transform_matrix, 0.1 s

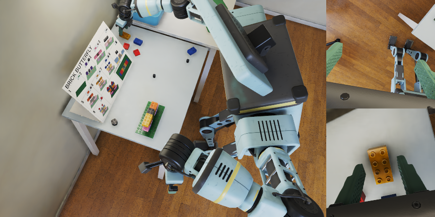R 605 -586 791, 14 -9 -99, -51 -86 0, 49. L 385 355 1176, 0 0 -100, 0 -100 0, 110. Base. Camera 458 553 2023, -6 -45 -89, -100 2 5
right matrix: 0.849 -0.508 0.143 0.605 -0.500 -0.861 -0.090 -0.586 0.169 0.005 -0.986 0.791; gripper: 0.049
left matrix: 1.000 0.002 -0.002 0.385 0.002 -1.000 0.000 0.355 -0.002 0.000 -1.000 1.176; gripper: 0.110
base: 0.000 0.000 0.000

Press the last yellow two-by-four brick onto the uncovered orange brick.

right matrix: 0.850 -0.508 0.143 0.605 -0.500 -0.862 -0.090 -0.585 0.169 0.005 -0.986 0.778
left matrix: 1.000 0.002 -0.002 0.386 0.002 -1.000 0.000 0.355 -0.002 0.000 -1.000 1.176
